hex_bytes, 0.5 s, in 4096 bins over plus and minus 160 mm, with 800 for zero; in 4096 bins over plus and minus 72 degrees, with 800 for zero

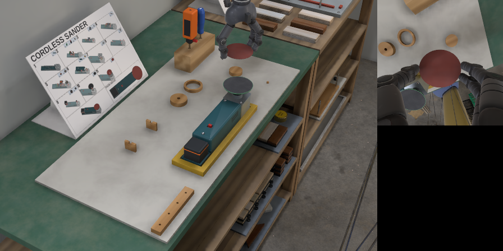R 167 993 1633, 1 100 1, 87 -1 50, 94, tips 0 -60 177, 15 56 178, -15 57 178. Base. Camera 1158, 0 63 77, 100 0 0

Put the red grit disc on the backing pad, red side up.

2A24C18118047DF7F67B2800800800800800800800800800800800800
